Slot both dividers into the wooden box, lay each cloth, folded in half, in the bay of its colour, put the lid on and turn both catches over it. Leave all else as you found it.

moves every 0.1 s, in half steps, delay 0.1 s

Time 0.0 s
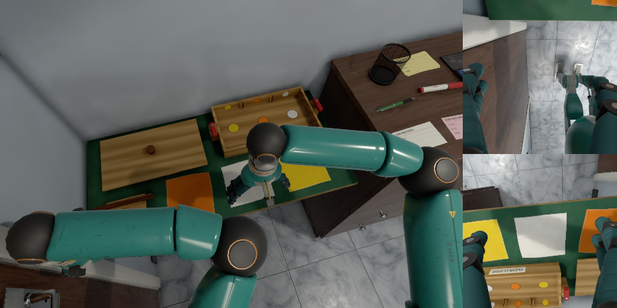C561 R517668316500600500402500479126t500425646i512574647m488574647e590619304 L430664273501600499598499522126t500575645i512426647m488426647e503616272

hold
R500496500 L500496500e498504503
R500484500e497510505 L500484500e496514511
R500468500502500501500e495510509 L500470500e492514514
R500456500e493500505 L501458498502500501500e490504513
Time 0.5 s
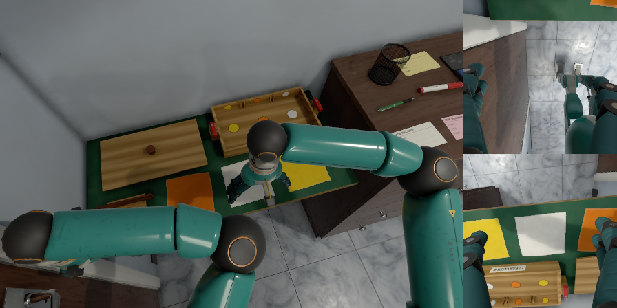C561 R517665316500600500402500479126t500425646i512574647m488574647e590620305 L430662273501600500598500522126t500575645i512426647m488426647e503617273

R501444498e491484500 L501446498e489490507
R501450498e492478498 L501450498e489482503
R500456500503500499500e494474494 L500454500e493478501
R500454500e495468493 L500456500e492474498
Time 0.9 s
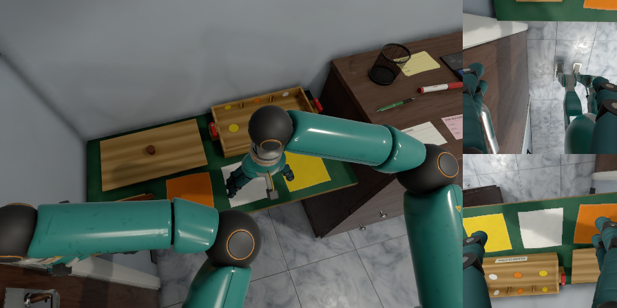C561 R517654316500600501402500479126t500425646i512574647m488574647e588617305 L430651273500600501598500522126t500575645i512426647m488426647e501616275

R500458500e494468490 L501460498503500499500e494474499
R498460499e496468491 L501460498e495474493
R500456500e496464486 L500456500e496470491
R501454498e497462485 L500454500e494470490
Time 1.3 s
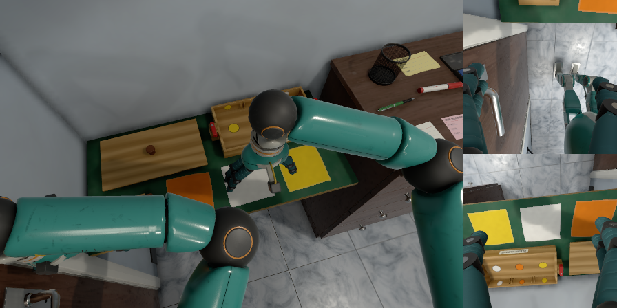C561 R517644316500600502402501479126t500425646i512574647m488574647e587610303 L430641273500600502598499522126t500575645i512426647m488426647e500610274

R501458498e498464483 L500460500e496470486
R498460499502500501500e495466481 L501462498e495472484
R498460499e495464476 L500458500e495472481
R500464500500500500500e492468473 L500462500e491478479
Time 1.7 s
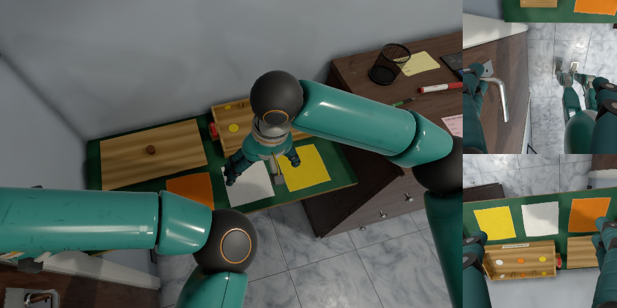C561 R517634315500600503402500479126t500425646i512574647m488574647e586602299 L430631273500600502598499522126t500575645i512426647m488426647e499604271

R501476503498500499500e489476471 L499474502498500499500e493486475
R500490504496500500500e487486470 L498488503497500501500e493494475
R499508506496500500500e488506484 L500504504496500500500e495506485
R498514503e492516498 L500510504
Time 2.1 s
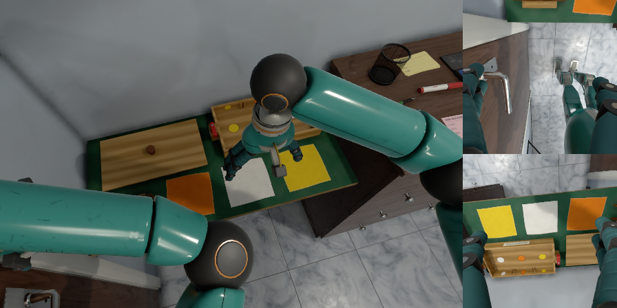C561 R517630316500600501402500479126t500425646i512574647m488574647e584596293 L430626273500600500598500522126t500575645i512426647m488426647e497600266

hold
R500490500
hold
E499501
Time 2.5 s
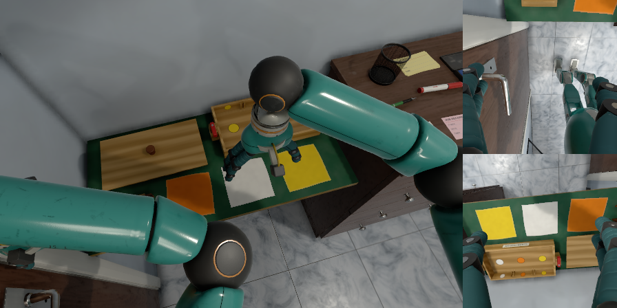C561 R517632316500600500402500479126t500425646i512574647m488574647e583599293 L430628274501600499598500522126t500575645i512426647m488426647e497601266

E492517
E477545
L500498500 E460578
E448601
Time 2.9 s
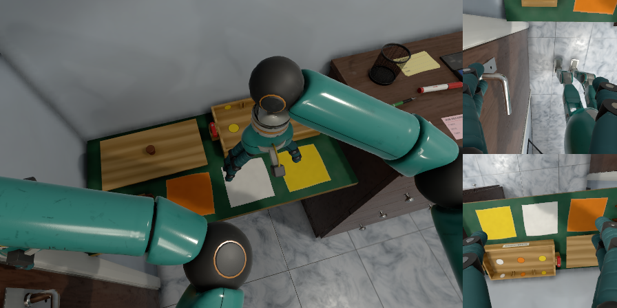C561 R517632316500600500402500479126t500425646i512574647m488574647e583599293 L430628273500600499598500522126t500575645i512426647m488426647e497601266

E445606
E454590
E470558
hold
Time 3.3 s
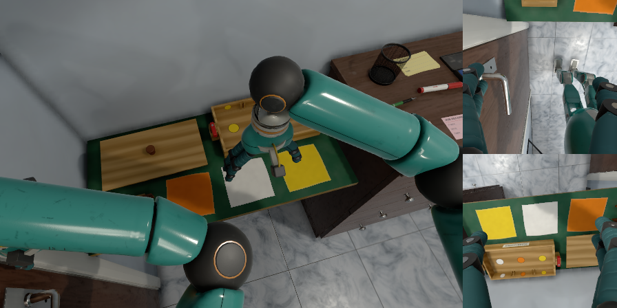C561 R517631316500600500402500479126t500425646i512574647m488574647e583599293 L430628273500600499598500522126t500575645i512426647m488426647e497601266

hold
hold
hold
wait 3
B500497500
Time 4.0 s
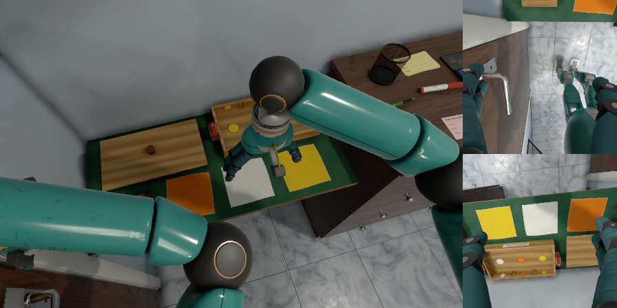C561 R517631316500600500402500479126t500425646i512574647m488574647e583598293 L430628273500600499598500522126t500575645i512426647m488426647e497601266

B499492501
B499486502
B499480503
B499475504
